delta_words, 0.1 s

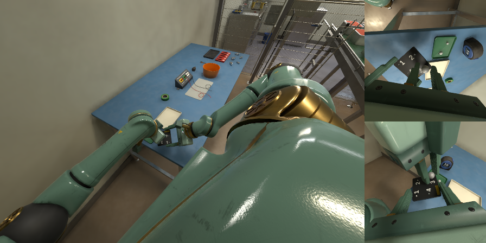R -68 500 310, -80 59 13, -15 -41 90, 70. L -115 493 323, 6 90 42, -72 -25 65, 28. Camera 605, 0 78 63, 100 0 0

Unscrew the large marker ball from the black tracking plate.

R right 0 close 10 L up 1 tipaway 2 cw 27 tipleft 12
